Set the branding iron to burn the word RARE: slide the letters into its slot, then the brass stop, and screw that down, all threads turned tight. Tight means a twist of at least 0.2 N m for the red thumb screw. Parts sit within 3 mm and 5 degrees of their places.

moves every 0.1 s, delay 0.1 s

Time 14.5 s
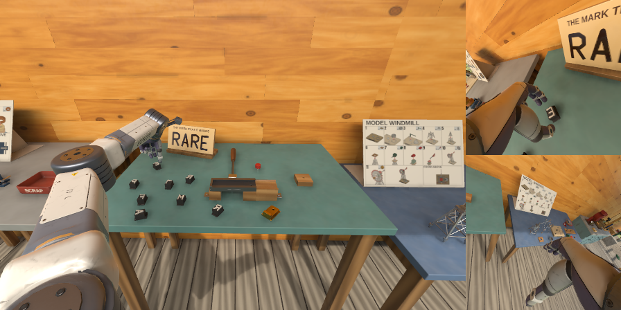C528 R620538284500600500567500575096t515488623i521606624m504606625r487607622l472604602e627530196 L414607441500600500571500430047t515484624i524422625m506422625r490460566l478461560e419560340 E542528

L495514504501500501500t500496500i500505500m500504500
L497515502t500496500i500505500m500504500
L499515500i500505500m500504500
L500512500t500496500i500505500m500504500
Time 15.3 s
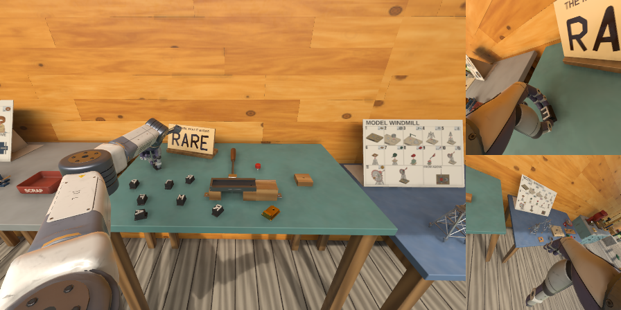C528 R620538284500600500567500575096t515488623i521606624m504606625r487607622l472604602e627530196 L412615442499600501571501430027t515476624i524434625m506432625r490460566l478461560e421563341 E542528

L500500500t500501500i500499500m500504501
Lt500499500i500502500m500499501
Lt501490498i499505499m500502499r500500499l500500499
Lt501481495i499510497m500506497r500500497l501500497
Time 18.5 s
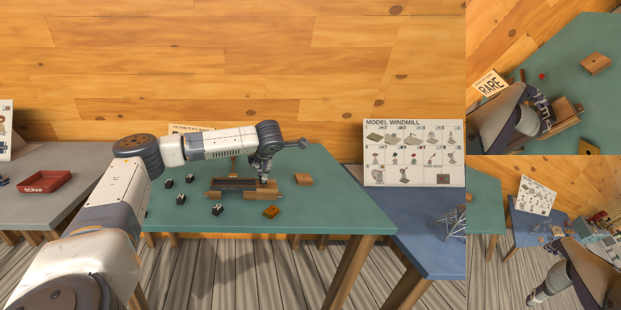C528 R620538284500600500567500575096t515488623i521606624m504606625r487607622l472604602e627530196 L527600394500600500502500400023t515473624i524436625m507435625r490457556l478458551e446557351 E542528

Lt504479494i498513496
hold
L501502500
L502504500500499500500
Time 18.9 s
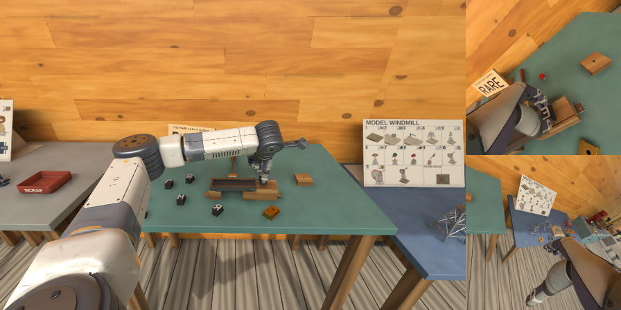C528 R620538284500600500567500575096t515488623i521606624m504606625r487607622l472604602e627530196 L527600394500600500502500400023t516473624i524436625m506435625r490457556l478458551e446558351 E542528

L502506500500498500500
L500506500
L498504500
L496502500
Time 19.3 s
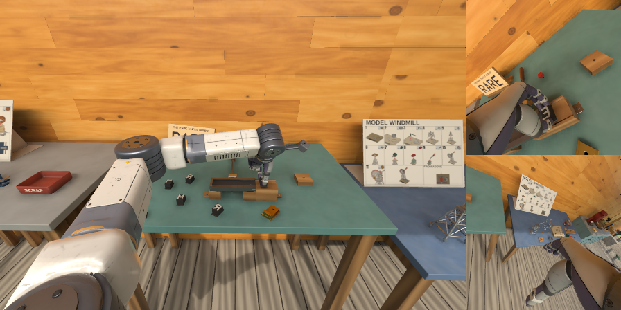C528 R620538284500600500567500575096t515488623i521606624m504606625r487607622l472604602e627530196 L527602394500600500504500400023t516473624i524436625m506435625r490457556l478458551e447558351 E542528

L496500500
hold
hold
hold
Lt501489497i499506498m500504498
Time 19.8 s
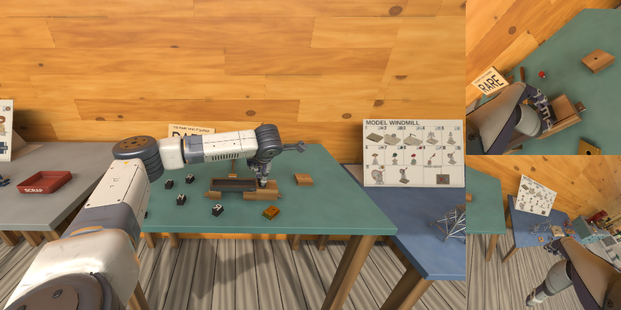C528 R620538284500600500567500575096t515488623i521606624m504606625r487607622l472604602e627530196 L526603394500600500504500400023t516474624i525436625m506435625r490457556l478458551e445559350 E542528

L500499500t500499500i500501500m500501500
Lt500502500i500498500m500498500
L499497500t500504500i500496500m500496500
L494491501500501500500t500509500i500487500m500489500r500501502l500501501
L486484504500503500500t499513500i499485500m500486500r500500504l501503503
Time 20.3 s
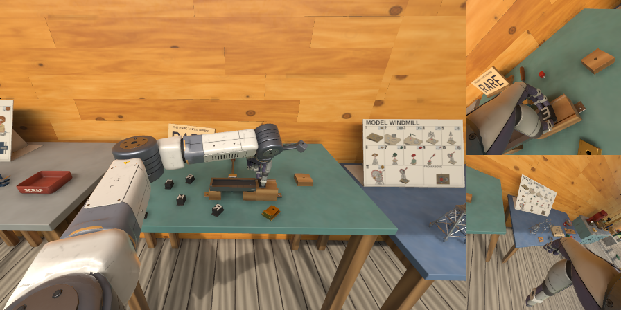C528 R620538284500600500567500575096t515488623i521606624m504606625r487607622l472604602e627530196 L526602394500600500504500400028t516476624i525434626m507433625r490457556l478458551e445558350 E542528

L469483510500506500500t499509500i499489500m500490500r500501504l500501504
L454485515500508500500t499504500r500502507l500501503
L444491518499509500500l500499504
L441496519499509500500t500499500r500501504l501501504
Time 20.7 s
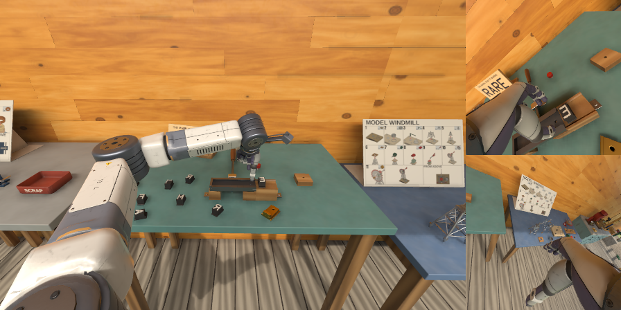C528 R620538284500600500567500575096t515488623i521606624m504606625r487607622l472604602e626530196 L514596398500600500497500400052t515487624i524420626m507420625r490459561l478460555e434557347 E542528

L441500519500508500500r500500502l501501504
L442502519500508500500
L441505519500508500500r500500501
L442508519500508500500
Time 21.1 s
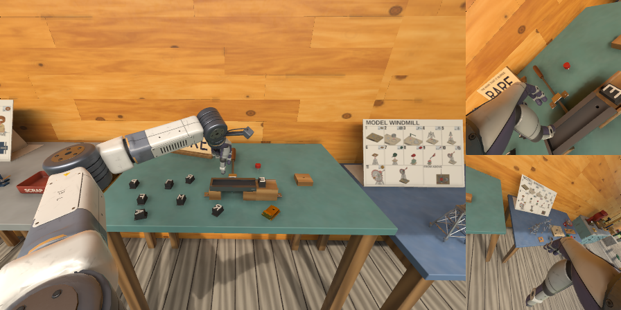C528 R620538284500600500567500575096t515488623i521606624m504606625r487607622l472604602e627530196 L490595406500600500484500401051t515486624i524420626m507420625r490460566l479461559e416559338 E542528

L444511518500508500500
L447513518500508500500
L456516514501508500500
L466517511501507500500
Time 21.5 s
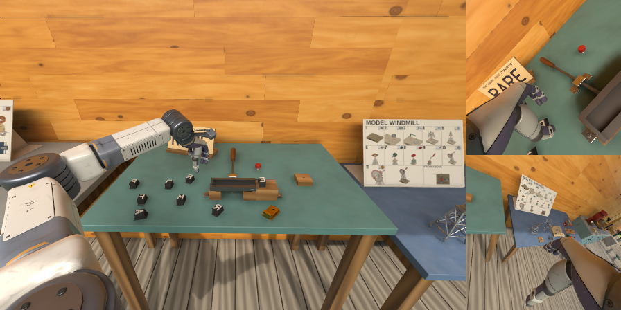C528 R620538284500600500567500575096t515488623i521606624m504606625r487607622l472604602e627530196 L466599413500600499473499404051t515486624i524420626m507420625r490460566l479461559e404560329 E542528

L479516507500505500500
L489514504500503500500
L497509501
L499503500
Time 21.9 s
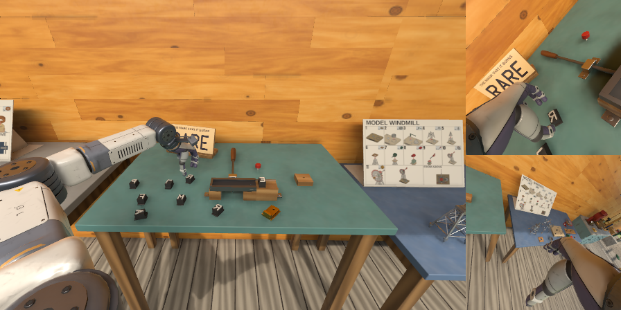C528 R620538284500600500567500575096t515488623i521606624m504606625r487607622l472604602e627530196 L456607416500600500465500406051t515486624i524420626m507420625r490460566l479461559e401560325 E542528

hold
hold
L500506500t500495500i500505500m500505500
L501512501
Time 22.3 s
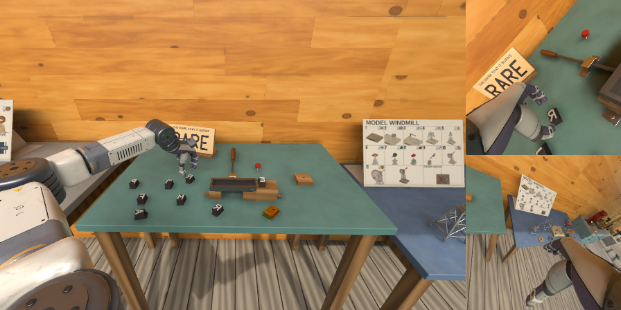C528 R620538284500600500567500575096t515488623i521606624m504606625r487607622l472604602e627530196 L456607416500600500465500406050t515486624i524421626m507421625r490460566l479461559e401560325 E542528

L500517501t500495500i500505500m500505500
L500517500t500496500i500506500m500505500
L500514500t500496500i500506500m500505500
L500508500t500496500i500506500m500505500
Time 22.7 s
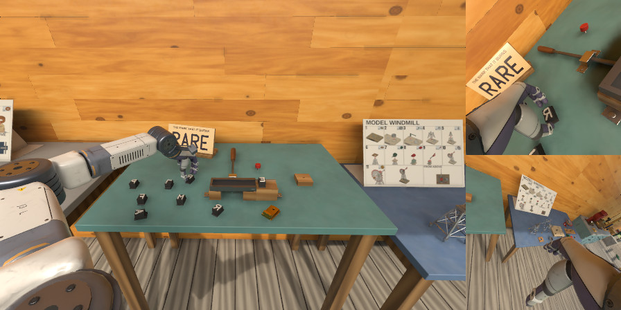C528 R620538284500600500567500575096t515488623i521606624m504606625r487607622l472604602e627530196 L456613416500600500465500406038t515480624i524427626m507427625r490460566l479461559e401560325 E542528

L500504500t500496500i500506500m500505500
Lt500496500i500506500m500505500
Lt500495500i500506500m500505500
Lt500495500i500507500m500505500
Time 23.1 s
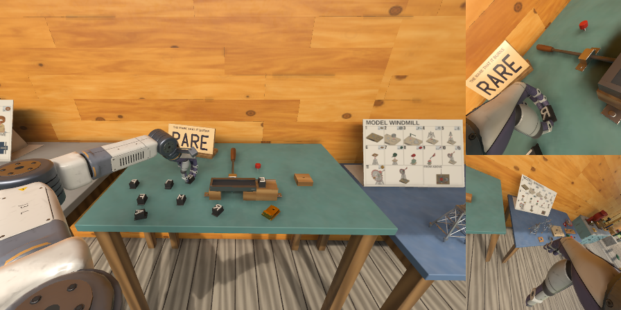C528 R620538284500600500567500575096t515488623i521606624m504606625r487607622l472604602e627530196 L456615416500600500465500406027t515476625i524434626m507434625r490460566l479461559e401561325 E542528

Lt499500500i500502500m500505500
Lt500492498i499505498m499503499r500500499
Lt501482495i499508497m499505497r500500497l500500498
Lt502475492i498511496m499508496l501500497
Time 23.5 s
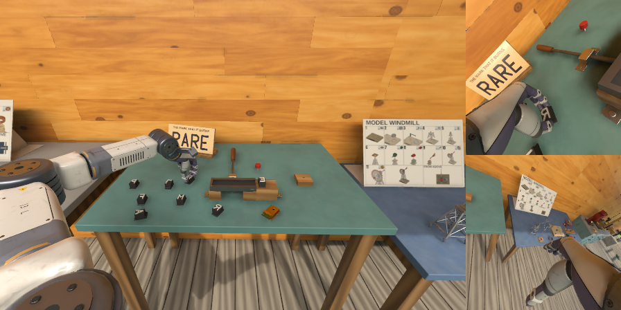C528 R620538284500600500567500575096t515488623i521606624m504606625r487607622l472604602e627530196 L456615416500600500465500406024t515476625i524437626m506436626r490460566l479461559e401561325 E542528

Lt503477493r500500497
Li498512496m500510496r500500497l501499497
L501497500
L502488499r500500497l500500498
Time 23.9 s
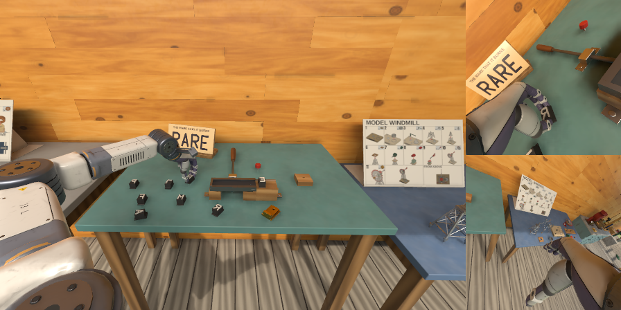C528 R620538284500600500567500575096t515488623i521606624m504606625r487607622l472604602e627530196 L456615416500600500465500406023t515474624i524437626m506436625r490460562l479460555e401561325 E542528

L506475498500499500500r500500497l500500498
L518463495500497500500
L532457491500495500500r500499497l500499498
L544460487500493500500
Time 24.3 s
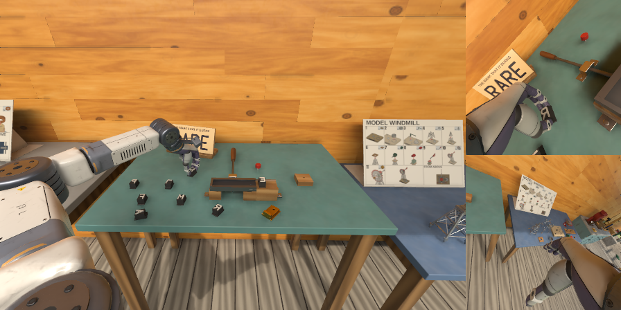C528 R620538284500600500567500575096t515488623i521606624m504606625r487607622l472604602e627530196 L461604415500600500468500405023t515474624i524437626m507436625r490460559l479460553e402560326 E542528

L551467485500492500500e523496520
Re500498499 L556475483499493500500r500499499l500499499e527493523
L559482483499493500500
L560488482500493500500
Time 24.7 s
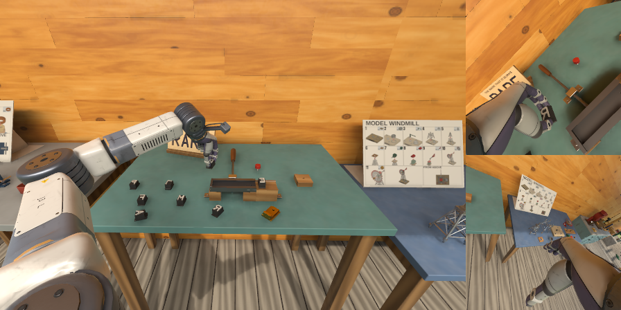C528 R620539284500600500567500575096t515488623i521606624m504606625r487607622l472604602e627530196 L482592409500600500478500402023t515474624i524437626m507436625r490459557l478459552e410559334 E542528

L560493482500493501500r499499499
L561498482500493500500e544494523
L561502482500493500500e547494521
L559507482500493500500e548496518
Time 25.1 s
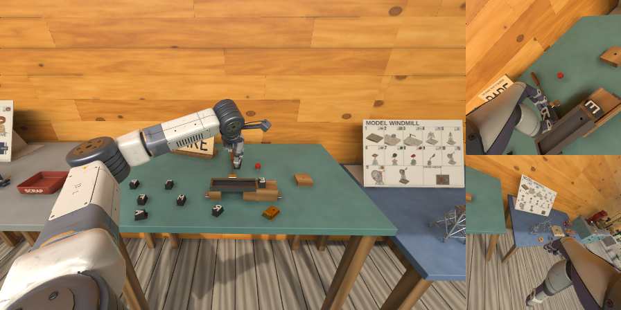C528 R620539284500600500567500575096t515488623i521606624m504606625r487607622l472604602e627530196 L508589402500600500488500401023t515474624i524437626m507436625r490458556l478459551e426557344 E542528

L556512483500492500500e549498515
L547518486500493500500
L536521490500494500500
L520519494500496500500
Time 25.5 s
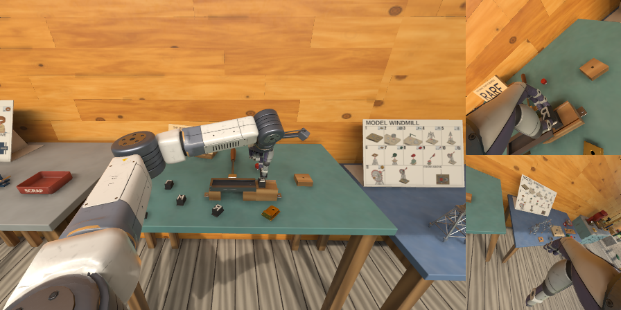C528 R620538284500600500567500575096t515488623i521606624m504606625r487607622l472604602e626530196 L531596395500600500500500400023t515474624i524437626m507436625r490458556l478459551e449557351 E542528

L509516497500498500500
L502509499500499499500
L501504500
L500500500500500500500
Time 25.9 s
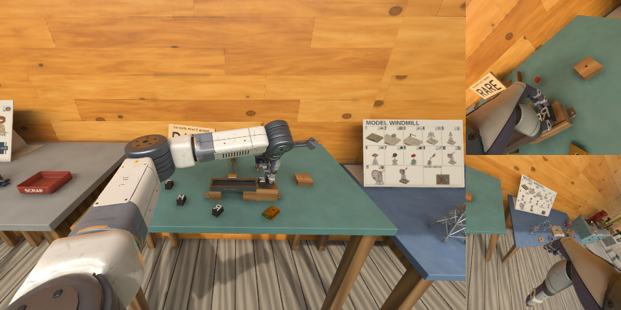C528 R620538284500600500567500575096t515488623i521606624m504606625r487607622l472604602e627530196 L533600394500600500502500400023t515474624i524437626m507436625r490458556l478459551e452558352 E542528

hold
L500500500
L501504500
L501507501500499500500
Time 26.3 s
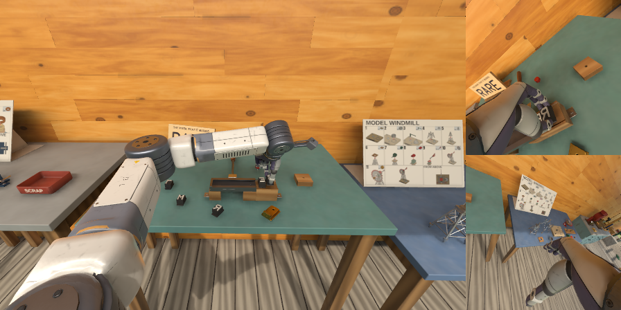C528 R620538284500600500567500575096t515488623i521606624m504606625r487607622l472604602e627530196 L533600394500600500502500400023t515474624i524437626m507436625r490458556l478459551e452558352 E542528

L498508501
L494506500
L487503500
L483501500
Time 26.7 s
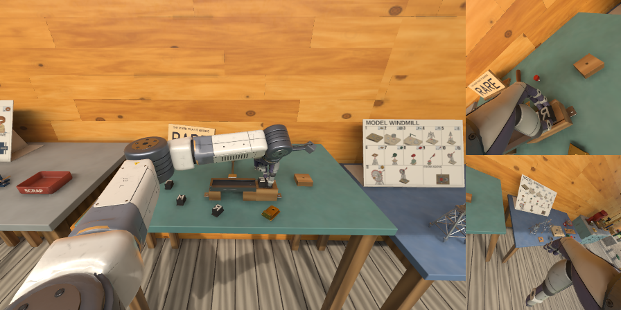C528 R620538284500600500567500575096t515488623i521606624m504606625r487607622l472604602e627530196 L532603394500600500503500400023t515474624i524437626m507436625r490458556l478459551e451560352 E542528

L484501500
L489501500
L495501500
Lt504478494m499510496r500499500
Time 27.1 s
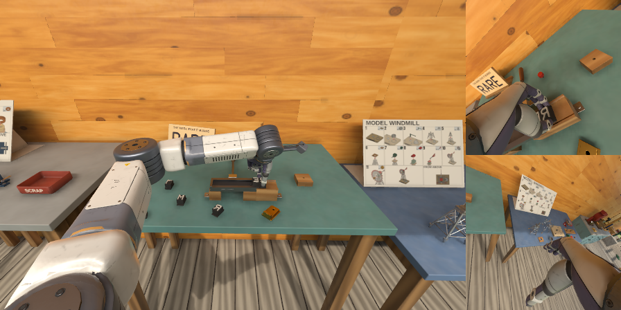C528 R620538284500600500567500575096t515488623i521606624m504606625r487607622l472604602e627530196 L527603394500600500503500400023t515474624i524437626m507436625r490458556l478459551e446560351 E542528

hold
hold
L500500501t502489497i499506498m500505498
Lt499500500i500501500m501500500r500501500
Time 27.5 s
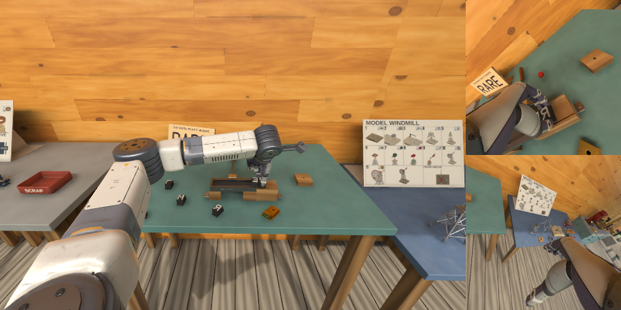C528 R620538284500600500567500575096t515488623i521606624m504606625r487607622l472604602e627530196 L526603394500600500503500400023t516474624i524437626m506436625r490457556l478459551e445560351 E542528

L500499500t499502500i500498500m500498500
L499496499t499504500i500496500m500495500
L495487499500501500500t500509500i500487500m500489500r500501502l500501501
L488477497500504500500t500513499i500484499m500486500r500501504l500501504
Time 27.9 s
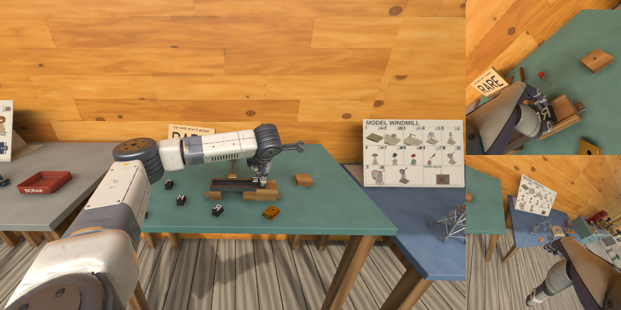C528 R620538284500600500567500575096t515488623i521606624m504606625r487607622l472604602e627530196 L526602394500600500503500400030t515478624i524434626m507433625r490458556l478459551e445560350 E542528

L471472492500512500500t500508500i500488500l500501503e462490489
L454474488500520500500t500503500i500495500r500501506l501501505
L442482485500524500500l500500503
L437489484499524500500r500500505
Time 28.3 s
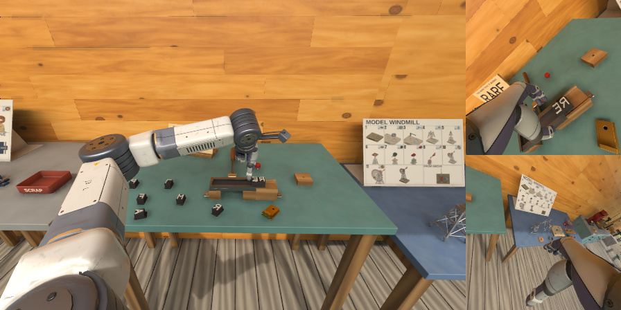C528 R620538284500600500567500575096t515488623i521606624m504606625r487607622l472604602e626529196 L512591391500600500483500402052t515487624i524420626m507420625r490460562l478460556e431556346 E542528

L436496483499522500500r500500502l500500502
L437499483500521500500r500500502
L437503483500521500500
L437505483499520500500
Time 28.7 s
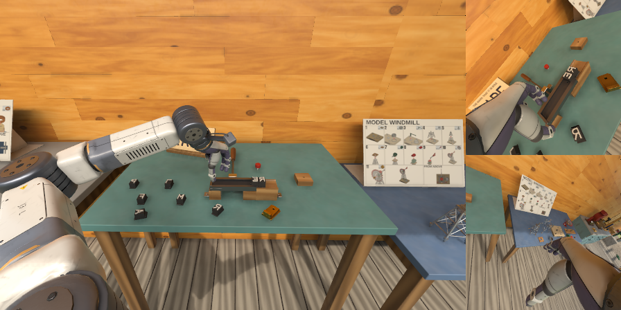C528 R620538284500600500567500575096t515488623i521606624m504606625r487607622l472604602e627529196 L483590382500600501449500414052t515487624i524420626m507420625r490460566l478460559e399560323 E542528

L436508483499520500500l501500501
L436509483500520500500e468510445
L437511483500521500500l501501501e476513451
L438514483500521500500e483513457
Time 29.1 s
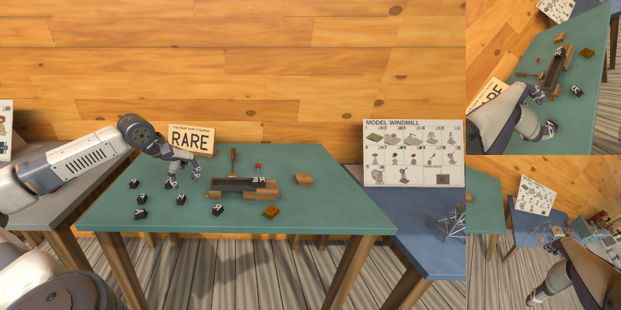C528 R620538284500600500567500575096t515488623i521606624m504606625r487607622l472604602e627530196 L456594375500600500427500432052t515487624i524420626m507420625r490460566l479461560e385564300 E542528

L440517484499522500500e488513464
L442518485499522501500e492512471
L452519487500521501500
L462520490500520500500
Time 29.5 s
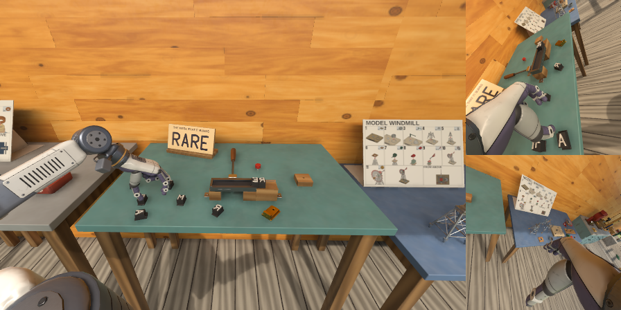C528 R620538284500600500567500575096t515488623i521606624m504606625r487607622l472604602e627530196 L435600369500600500412500453052t515487624i524420626m507420625r490460566l479461560e382569289 E542528

L476518494500514500500
L487514497500509501500
L495508499
hold
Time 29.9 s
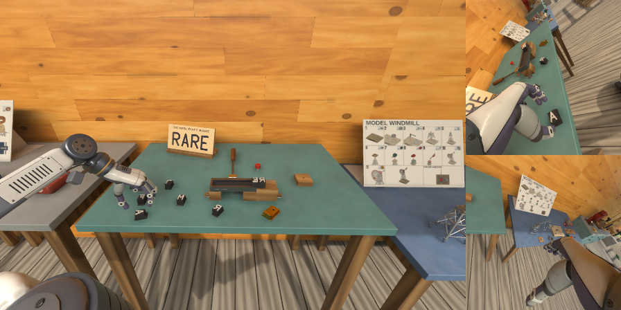C528 R620538284500600500567500575096t515488623i521606624m504606625r487607622l472604602e627530196 L426607366500600500405500470052t515487624i524420626m507420625r490460566l479461560e381571285 E542528

hold
hold
L500506500500501500500t500495500i500505500m500505500
L500512500500502500500
L500517501t500495500i500505500m500505500
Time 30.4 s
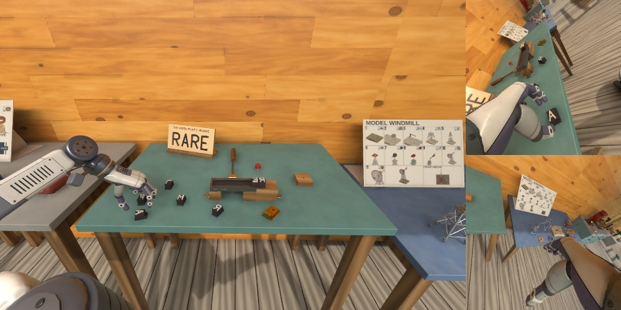C528 R620538284500600500567500575096t515488623i521606624m504606625r487607622l472604602e627530196 L426609366500600500404500471047t515485624i524422626m507422625r490460566l479461560e381571285 E542528

L500517501t500496500i500506500m500505500
L500513500t500496500i500506500m500505500
L500508500t500496500i500506500m500505500
Lt500496500i500506500m500505500
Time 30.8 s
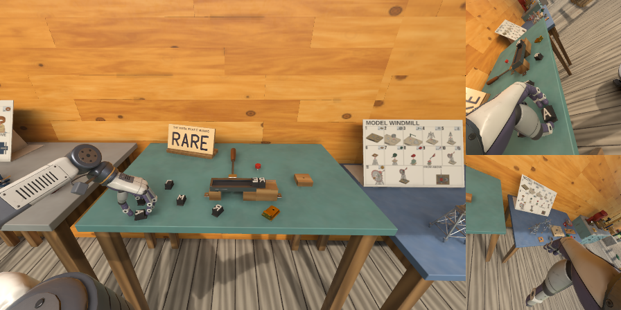C528 R620538284500600500567500575096t515488623i521606624m504606625r487607622l472604602e627530196 L426615367500600500404500472034t515479625i524430626m507429625r490460566l479461560e381572285 E542528

L500501500t500496500i500506500m500505500
Lt500495500i500506500m500505500
Lt500495500i500507500m500505500
Lt500500499i500502499m500505500
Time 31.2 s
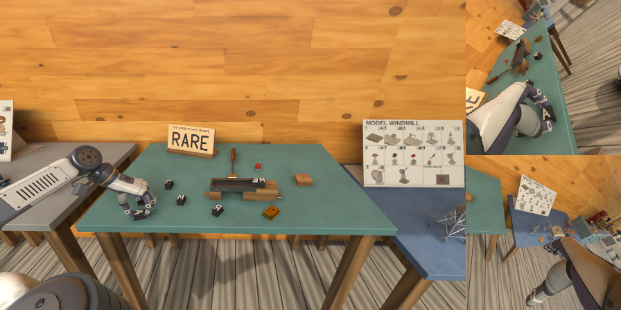C528 R620538284500600500567500575096t515488623i521606624m504606625r487607622l472604602e627530196 L426615367500600500404500472026t515476625i524435626m507434625r490460566l479461560e381572285 E542528

Lt500495499i499504499m500501500
Lt501485497i498507498m499504498r500500497l500499498
Lt502477494i498510497m499507497l501500497
Lt502477493i498511496m499509496r500500497
